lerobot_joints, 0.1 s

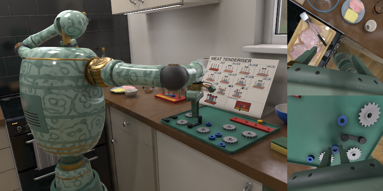R joints 119 90 -117 108 -124 102 -112, 378 -492 38, 0 0 -100, -99 -15 0, 24. L joints 164 77 -113 131 160 -128 99, 336 330 284, 29 0 -96, 0 -100 0, 110. Torso joints 319. Base. Camera -594 -989 446, 74 61 -27, 62 -78 -6
{"right_j1.pos": 119.2, "right_j2.pos": 90.1, "right_j3.pos": -117.1, "right_j4.pos": 108.3, "right_j5.pos": -123.7, "right_j6.pos": 102.2, "right_j7.pos": -112.3, "right_grip.pos": 21, "left_j1.pos": 163.7, "left_j2.pos": 77.3, "left_j3.pos": -112.9, "left_j4.pos": 130.7, "left_j5.pos": 159.6, "left_j6.pos": -127.7, "left_j7.pos": 99.5, "left_grip.pos": 100, "t1.pos": 318.6, "forward.pos": 0.0, "left.pos": 0.0, "turn_left.pos": 0.0}

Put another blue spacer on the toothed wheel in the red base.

{"right_j1.pos": 120.9, "right_j2.pos": 86.5, "right_j3.pos": -113.4, "right_j4.pos": 108.2, "right_j5.pos": -123.9, "right_j6.pos": 109.0, "right_j7.pos": -112.6, "right_grip.pos": 18, "left_j1.pos": 163.5, "left_j2.pos": 77.3, "left_j3.pos": -113.0, "left_j4.pos": 130.6, "left_j5.pos": 159.5, "left_j6.pos": -127.7, "left_j7.pos": 99.3, "left_grip.pos": 100, "t1.pos": 318.7, "forward.pos": 0.1, "left.pos": 0.1, "turn_left.pos": 0.0}
